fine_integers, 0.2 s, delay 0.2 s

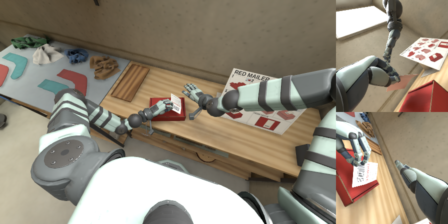R 477 8 976, 17 12 -98, 79 58 21, 25, tips 47 87 62, 22 120 81, 4 128 86, -15 121 82. L 433 101 936, 60 -56 -57, -42 39 -82, 0, tips 12 -31 105, 17 -38 101, 3 -47 105, -10 -48 102. Base. Head 18 62. Camera 116 20 1512, 44 14 -89, 30 -95 0
47700,769,97644,13731,26990,2885,2455,4716,8724,6240,2237,12029,8112,378,12850,8567,-1520,12117,8243,43265,10131,93634,-10017,22949,-12013,0,1243,-3093,10531,1728,-3750,10091,321,-4724,10492,-1025,-4824,10218,0,0,0,3061,10878

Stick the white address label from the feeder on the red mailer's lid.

48789,-103,93412,10344,28702,3132,2446,4658,8682,6307,2235,12033,8107,412,12888,8598,-1524,12131,8227,45100,12509,90746,-11122,22055,-11580,23,1401,-3934,10326,1628,-2935,9632,322,-4712,10573,-1020,-4792,10208,-5,-23,-2,3088,10871
